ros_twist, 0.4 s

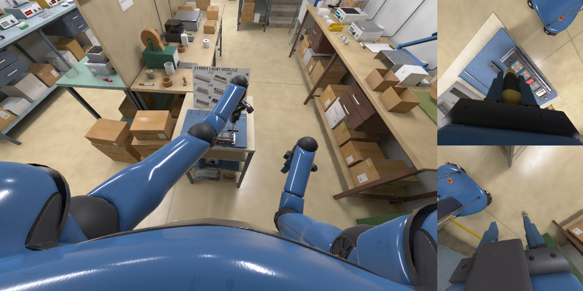R 467 -337 98, 0 0 -100, 83 -56 0, 56. L 680 -29 222, 0 1 -100, -61 80 1, 30. Base. Camera 100 6 845, 53 5 -84, 9 -100 0

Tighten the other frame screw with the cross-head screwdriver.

right_twist: {linear: {x: 0.000, y: 0.000, z: 0.000}, angular: {x: 0.00, y: 0.00, z: 0.00}}
right_gripper: {position: 0.056}
left_twist: {linear: {x: -0.003, y: 0.001, z: 0.000}, angular: {x: -0.01, y: -0.01, z: 2.22}}
left_gripper: {position: 0.001}
cmd_vel: {linear: {x: 0.000, y: 0.000}, angular: {z: 0.000}}
